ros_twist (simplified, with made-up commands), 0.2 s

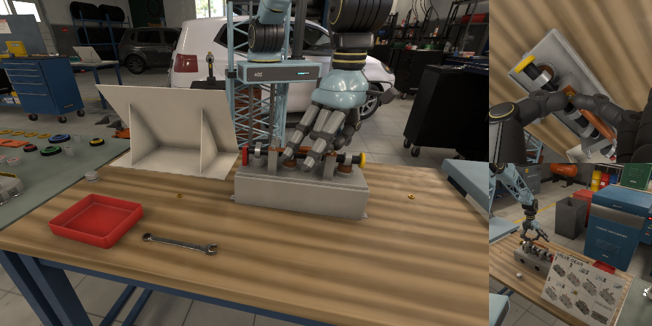R 768 -22 165, 0 0 -100, 41 -91 0, 6, tips 0 -16 157, 30 119 162, 0 13 159, -30 116 165. Base. Camera 1221 -312 394, -87 16 -47, 18 98 0

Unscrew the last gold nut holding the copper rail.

twist: {linear: {x: -0.003, y: 0.002, z: 0.000}, angular: {x: 0.03, y: 0.01, z: 1.68}}
gripper: {position: 0.000}
thumb: {thumb_x: 0.000, thumb_y: -0.016, thumb_z: 0.009}
index: {index_x: 0.000, index_y: -0.026, index_z: 0.020}
middle: {middle_x: 0.000, middle_y: 0.026, middle_z: 0.019}
ring: {ring_x: 0.000, ring_y: -0.027, ring_z: 0.017}
cmd_vel: {linear: {x: 0.000, y: 0.000}, angular: {z: 0.00}}
